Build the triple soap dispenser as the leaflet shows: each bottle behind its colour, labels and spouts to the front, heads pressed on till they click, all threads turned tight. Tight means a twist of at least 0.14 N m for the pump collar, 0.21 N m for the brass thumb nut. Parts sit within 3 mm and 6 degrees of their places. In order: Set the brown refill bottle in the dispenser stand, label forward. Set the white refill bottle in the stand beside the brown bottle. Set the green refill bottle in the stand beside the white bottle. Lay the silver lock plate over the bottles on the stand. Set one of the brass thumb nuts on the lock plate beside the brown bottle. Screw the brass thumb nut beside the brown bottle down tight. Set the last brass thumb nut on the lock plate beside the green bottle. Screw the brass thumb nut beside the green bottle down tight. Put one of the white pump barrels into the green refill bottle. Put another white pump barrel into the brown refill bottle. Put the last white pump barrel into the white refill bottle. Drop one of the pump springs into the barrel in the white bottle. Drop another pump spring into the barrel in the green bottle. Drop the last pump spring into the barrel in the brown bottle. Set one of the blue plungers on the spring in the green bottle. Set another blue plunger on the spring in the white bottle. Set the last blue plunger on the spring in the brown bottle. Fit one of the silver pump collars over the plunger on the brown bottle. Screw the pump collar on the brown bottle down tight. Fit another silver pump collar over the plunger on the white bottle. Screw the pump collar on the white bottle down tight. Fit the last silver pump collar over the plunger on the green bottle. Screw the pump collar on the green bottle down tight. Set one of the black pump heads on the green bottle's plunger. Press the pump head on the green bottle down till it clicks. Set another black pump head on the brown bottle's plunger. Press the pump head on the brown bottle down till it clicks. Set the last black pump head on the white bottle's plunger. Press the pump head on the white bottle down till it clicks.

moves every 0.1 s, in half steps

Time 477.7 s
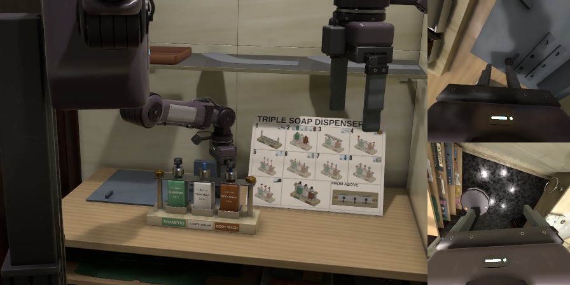C516 R548550447500600500516500401110e473467443 L507666702500600501466499594032e453588635

L493530532500530500500
L494522525500524500500
L494514519500516500500
L497506510500508500500
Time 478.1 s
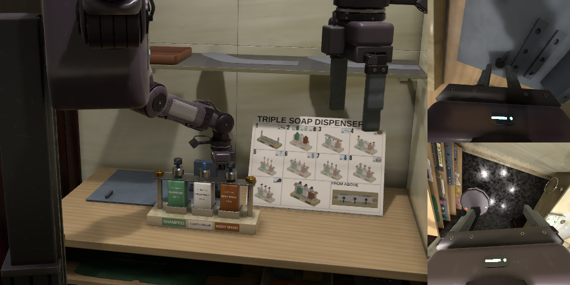C516 R548550448500600500516500401110e473467443 L506672709500600500487500599032e455583644

hold
hold
hold
L497498499
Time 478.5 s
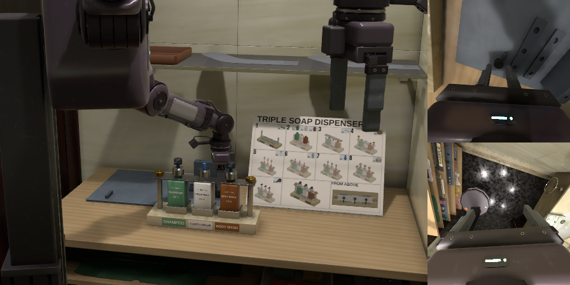C516 R548550447500600500516500401110e473467443 L505672709499600500488500599032e455583645

hold
L497498499
L499496496
hold
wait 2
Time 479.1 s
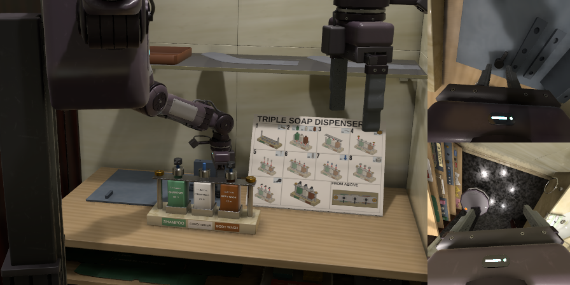C516 R548550448500600500516500401110e473467443 L506672709500600500488500599032e455583644

L496514499
L496528499
L496530501500498500500
L496526501
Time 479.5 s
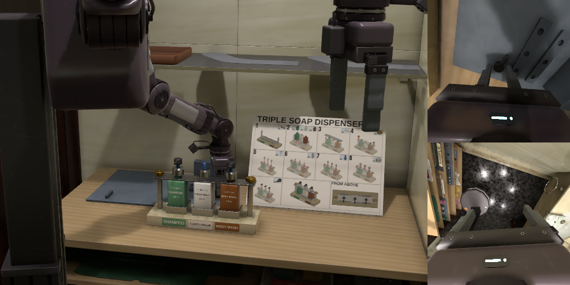C516 R548550448500600500516500401110e473467443 L505677709499600500488500599032e457582646

L497516499
hold
hold
L497498497500500500487
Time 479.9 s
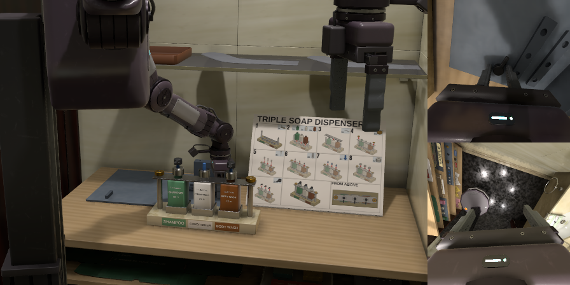C516 R548550448500600500516500401110e473467443 L505679709499600500488500599032e458581647

hold
hold
L498498501
hold
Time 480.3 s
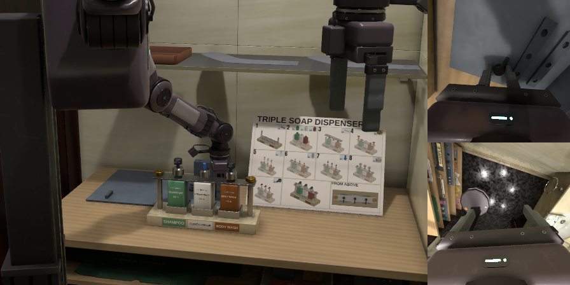C516 R548550448500600500516500401110e473467443 L505679709499600500488500599024e458581647

hold
hold
L497498499500500500495
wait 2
L498480494501496497500
L498460488501488497500
